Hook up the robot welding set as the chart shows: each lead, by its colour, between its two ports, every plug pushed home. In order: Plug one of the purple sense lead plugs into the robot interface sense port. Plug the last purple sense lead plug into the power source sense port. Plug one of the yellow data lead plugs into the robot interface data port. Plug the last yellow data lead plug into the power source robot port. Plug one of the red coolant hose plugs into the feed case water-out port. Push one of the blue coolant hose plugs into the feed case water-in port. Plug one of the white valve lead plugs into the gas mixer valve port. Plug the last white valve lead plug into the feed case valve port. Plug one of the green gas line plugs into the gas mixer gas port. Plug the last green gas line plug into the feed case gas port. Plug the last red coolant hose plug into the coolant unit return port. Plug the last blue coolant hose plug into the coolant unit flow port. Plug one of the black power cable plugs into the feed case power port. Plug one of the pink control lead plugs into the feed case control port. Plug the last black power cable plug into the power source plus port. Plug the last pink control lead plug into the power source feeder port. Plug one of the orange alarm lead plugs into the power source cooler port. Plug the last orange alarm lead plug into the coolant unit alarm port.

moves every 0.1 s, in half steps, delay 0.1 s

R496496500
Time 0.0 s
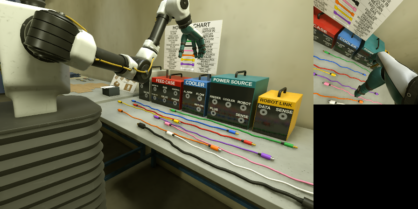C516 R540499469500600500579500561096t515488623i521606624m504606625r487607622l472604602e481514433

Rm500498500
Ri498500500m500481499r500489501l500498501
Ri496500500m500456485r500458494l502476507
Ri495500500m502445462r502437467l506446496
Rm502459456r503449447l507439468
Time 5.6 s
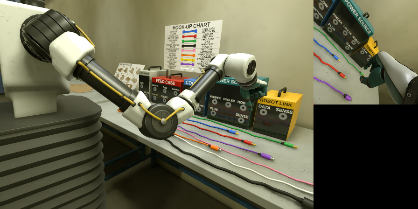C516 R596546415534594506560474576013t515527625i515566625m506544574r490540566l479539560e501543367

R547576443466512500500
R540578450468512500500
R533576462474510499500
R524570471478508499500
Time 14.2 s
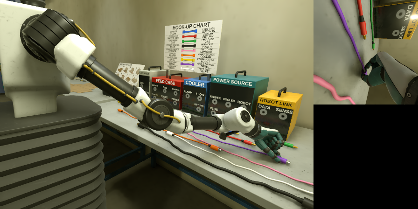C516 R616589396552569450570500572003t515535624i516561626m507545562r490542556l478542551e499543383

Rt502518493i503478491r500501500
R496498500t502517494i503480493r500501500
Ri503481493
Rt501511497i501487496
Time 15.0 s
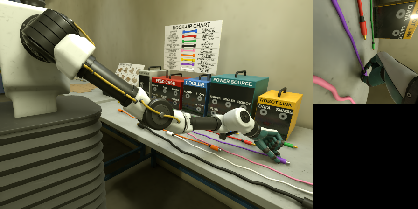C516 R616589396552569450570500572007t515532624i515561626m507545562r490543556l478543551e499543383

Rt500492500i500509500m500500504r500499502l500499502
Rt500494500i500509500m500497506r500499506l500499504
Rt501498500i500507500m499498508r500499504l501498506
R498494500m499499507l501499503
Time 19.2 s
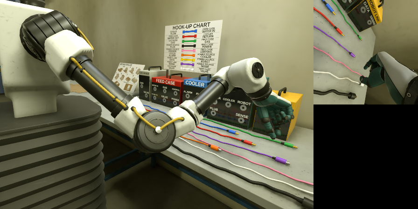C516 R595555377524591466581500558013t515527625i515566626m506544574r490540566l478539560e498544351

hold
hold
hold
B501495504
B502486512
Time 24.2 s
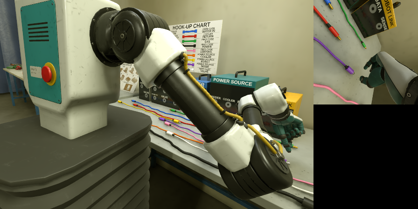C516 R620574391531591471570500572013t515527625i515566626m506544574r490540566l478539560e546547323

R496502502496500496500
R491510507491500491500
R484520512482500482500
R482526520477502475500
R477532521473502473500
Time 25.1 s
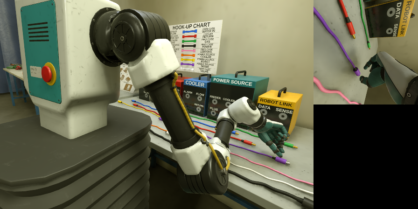C516 R616582395549572451570500571013t515527625i515566626m506544574r490540566l478539560e527565342

R496532504495500495500
R498524500
R498516500
R496506500
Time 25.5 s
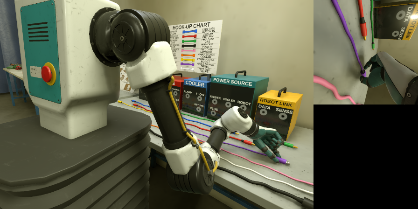C516 R615589396553567448570501571013t515527625i515566626m506544574r490540566l478539560e522567345

hold
hold
R498502500t501507500i501494500
hold
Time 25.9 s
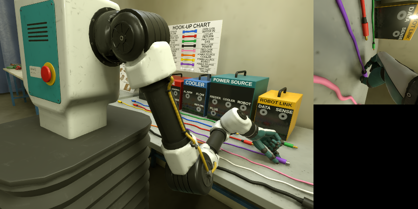C516 R615589396553567448570500571013t514527625i515567626m506544574r490540566l478539560e522567345

Ri501494500
Rt501506500i501492500
Rt500501499i501491499
Rt501507498i502490497
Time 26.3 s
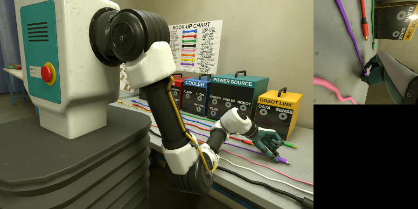C516 R615589396553567448570500571005t514533625i515564627m506544574r490540566l478539560e522567345

Rt502521492i504477491m500500497r500500498l500500498
Rt505533485i507467483r500500497l501500497
Rt505536482i508464481m500500497
Rm500500497r500500497l501501497
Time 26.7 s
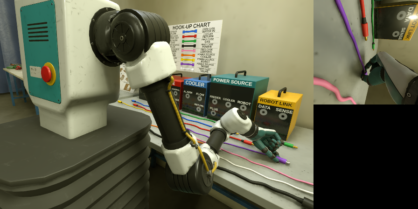C516 R615589396553567448570500571002t515535624i515561626m507544572r490540564l479539558e522567345

Rm500500497r500500497
Ri508464481m500500497l500500498
Rm500500497r500500497l500500498
hold
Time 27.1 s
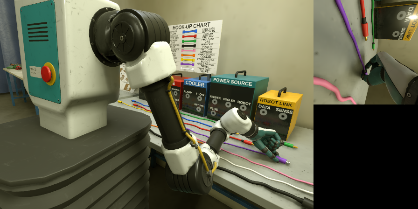C516 R615589396553567448570500571002t515536624i515561626m507544568r491540560l479540554e522567345

R496498498498500500500t505534483m500500497r500501497l500501498
R496490498494498497500
R496476500491494493500m500500497l500501498
R498460504485486488500t504532485i507466483m500500497r499501499
R495452505484478486500t503524490i505474488r499501498l500501498
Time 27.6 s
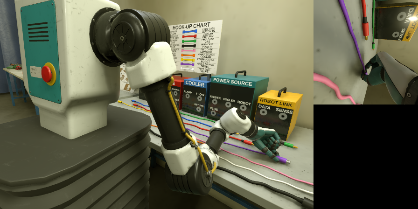C516 R615588396556564447569500572002t515536624i515561626m507544565r491541557l479541552e521567345

R495450505483470488500t502516494i503481493m500501498
R500450504485466490500r500501499
R501450506485464492500r500502500
R503452510487462494500
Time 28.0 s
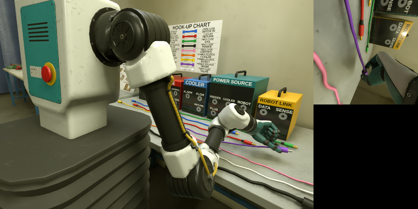C516 R615579397569553452555504583003t515535624i515561626m507545562r490542556l478542550e522567340

R502454514488462497500
R506454517490460499500
R508456519490460499500
R511458523490460501500t502519493i504480492m500500501l500500501
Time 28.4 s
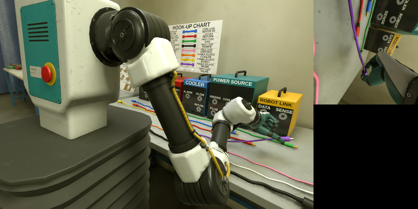C516 R617570400581548467533510594004t515535624i515561626m507545562r490543556l478542550e527563332

R513462528490460503500t502523492i504476491
R514464532492460503500t503526490i505473488
R516468534491460505500t504529487i506470486
R518474534491460507500t504532485i507467483
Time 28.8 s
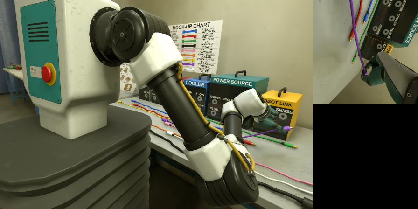C516 R620563406587547486506517598003t515535624i515561626m507545563r490544556l478542551e537556326

R522478537489462507500t505535483i508464481
R524482539489462507500
R524486539489462509500
R526490537489462511500
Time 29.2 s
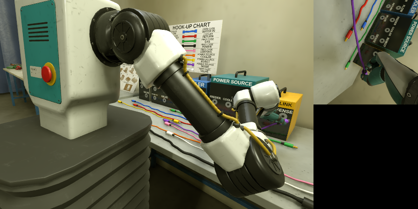C516 R624559414586550505480523595003t515535624i515561626m507545563r490544556l478542551e546549326

R528494538487462511500
R528498540487462511500
R528502540487462509500
R528506538487462509500
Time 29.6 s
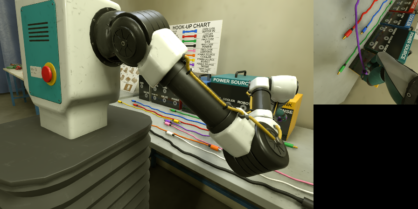C516 R630559422579557521456529585003t515535624i515561626m507545563r490544556l478542551e552545336

R530508536485466508500
R525508531487472507500
R519506526491480505500
R511504513496488502500t504532485i507467483
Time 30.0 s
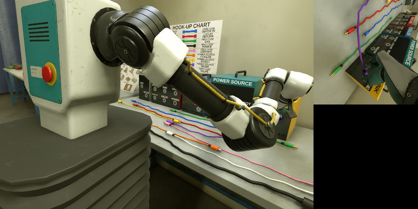C516 R635562429570563533437533570003t515535624i515561626m507545563r490544556l478542551e557540353

Rt503524490i505474489m500500499r500500499l500500499
R498496500t501516494i503481493
hold
Rl501500500
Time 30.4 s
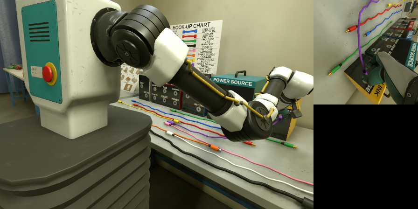C516 R637563431567565536433534566003t515535624i515561626m507545562r490543555l478542550e558539358

Rt502517494
R502496504
R505498509502500498500
R511498513502500496500
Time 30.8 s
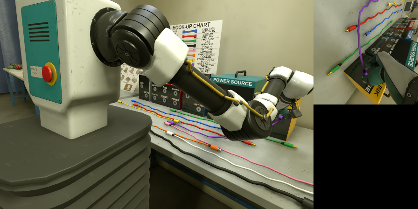C516 R638563432568565536433534566004t515534624i515561626m507545562r490543555l478542550e558538358

R514498518502500496500
R516494518502500496500
R512496516
R509496509
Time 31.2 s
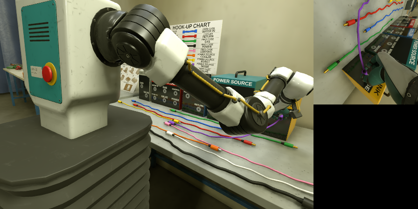C516 R641563435569563537433534567004t516534624i515561626m507545562r490543555l478542550e558537363

R507494507t500521492i504478491m500500501l500500501
R505494507t501524490i505475489
Rt501528488i506472487
Rt501531486i506469485
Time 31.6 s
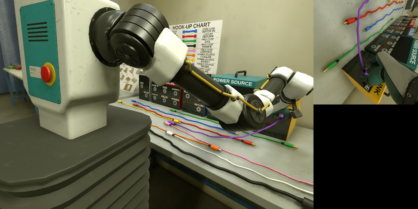C516 R641563436569563537433534566003t517535624i515561626m507545563r490543555l478542551e558536365

Rt502534484i507466483
Rt502535483i507465481
R504494504
R505492505
R509490507
R515488512
R518486514
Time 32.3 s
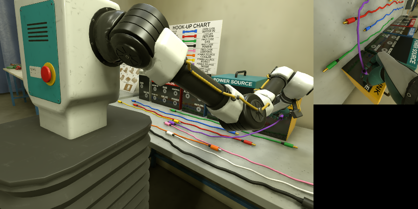C516 R642563436569563537433534566003t517535624i516561626m507545563r490543555l478542551e558535366

R518490514
R517494512
R515492512
R514490514
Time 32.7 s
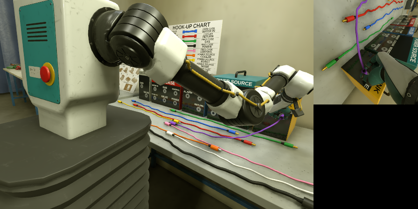C516 R643563437568564537433534566002t517535624i517561626m507545563r490543555l478542551e559533369

hold
R514492514
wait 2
R511492509
R504494504
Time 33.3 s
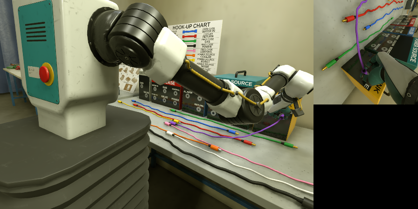C516 R643562437568564536433534566002t517536624i517561626m507545563r490543555l478542551e559532370

R498494500
R493496495
R487496494t503535483i506464481
R483496492
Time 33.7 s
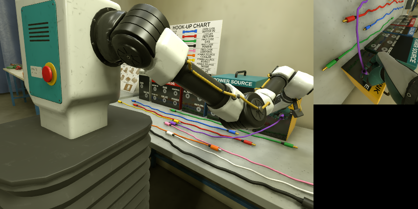C516 R642563436569563537433534566003t516535624i516560626m507545563r490543555l478542551e559534367

R483496492t504529487i505471486m500500499
hold
Rt505533485i506468484
Rt505536482i507465481
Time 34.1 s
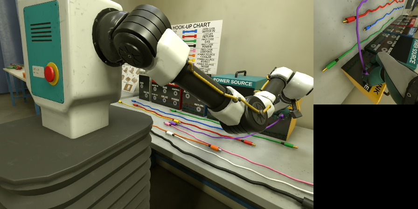C516 R642563436569562537434534567003t515535624i516560626m507545562r490543555l478542551e558536364

Rt506536482m500500501
R496494498
R511492507
R518490516
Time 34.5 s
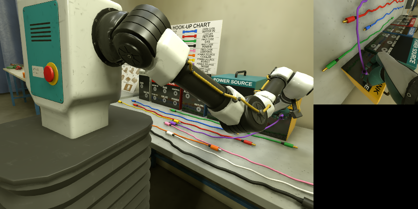C516 R642563436569562537434534567003t515535624i516560626m507545563r490543555l478542551e558536364

R520488518
R518490516
R517494512t502535483i506464481
R509496507t500518493i502480492
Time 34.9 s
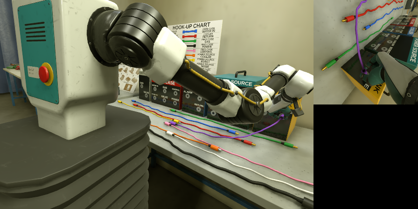C516 R643562437568564536433534566002t518536624i517561626m507545563r490543555l478542551e559532370

R496498500t499500500i500499500
R490498497t500498500i500502500
R490498497t500496500i500504500
Rt500494500i500506500m500500502r500499502l500499501
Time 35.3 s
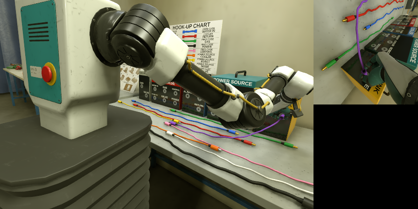C516 R643563437569562537434534566006t518532624i516563626m507545563r490543555l478542551e559534367

R492494497t498494500i499504500m500499507r500498506l501498505
R490488497i499501500m499498508r500498504l501499503
R487484494t498499500m499499507r500498506l501499505
R481474492500502500500m499500505r500499505l501499504
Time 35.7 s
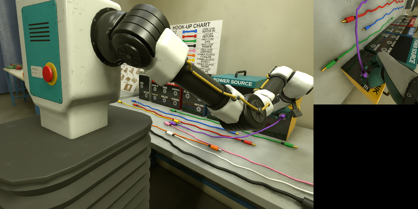C516 R642562437569562537434534567014t516526624i515567626m506543570r490541560l478540554e558535366

R472460485500506500500m500500502
R459444471500514500500m500500502l500500502
R447438453500520500500r500500502
R443434441500526500500l500500501
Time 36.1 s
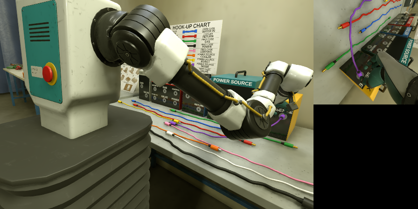C516 R636555433571562532438534570013t515527624i515567626m506543573r490540565l479539559e558538359

R441436435500528500500
R446444443500526500500
R461460459500518500500
R474474479500512500500
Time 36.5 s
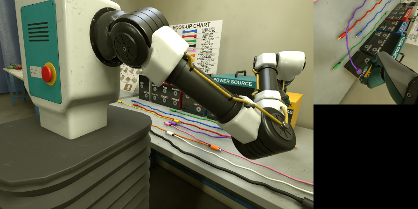C516 R626544421576562520451534580013t515527624i515567626m506543574r490540566l479539559e558538340

R489486491
hold
hold
hold
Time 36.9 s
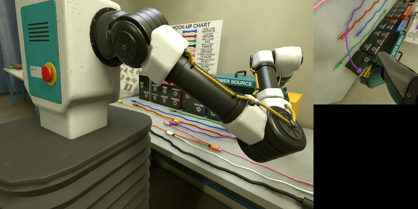C516 R624542419576562517454534582013t515527624i515567626m506543574r490540566l479539559e559537335

hold
hold
R496496500
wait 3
R494496499502502502500
R492498499504506504500
R488498499507512509500
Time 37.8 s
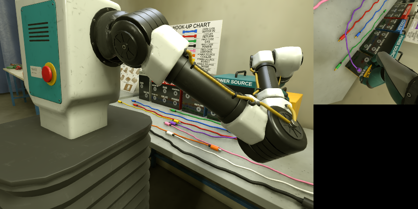C516 R624542418576563517454533582013t515527624i515567626m506543574r490540566l479539559e559536335

R484500498507514511500
R484498498507512509500
R488498499505510507500
hold
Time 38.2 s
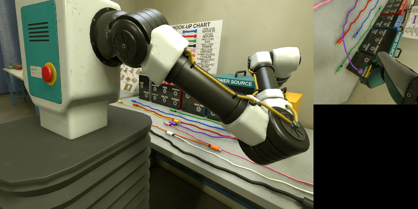C516 R621543418573567514459527587013t515527624i515567626m506543574r490540566l479539559e558536333

hold
hold
B500500501
B499500507
B496499518
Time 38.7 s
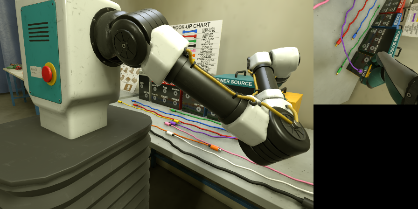C516 R621543418573567513460526588013t515527624i515567626m506543574r490540566l479539559e558536333

R496496500 B494498532
B491498545
B489497557
B487496566
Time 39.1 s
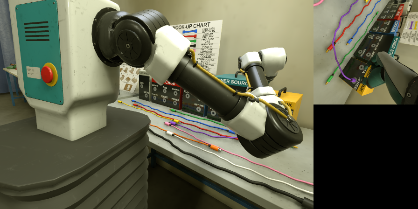C516 R614543432571567520452526584013t515527624i515567626m506543574r490540566l479539559e560536339

B487496573
B486496578
B485495580
B485495580
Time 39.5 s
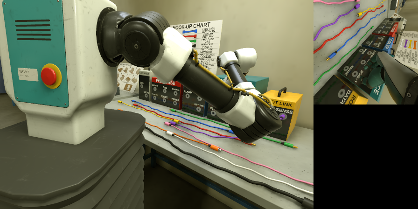C516 R595543460565567535435526572013t515527624i515567626m506543574r490540566l479539559e562536357

B486496577
B487496571
B488497564
B490497553
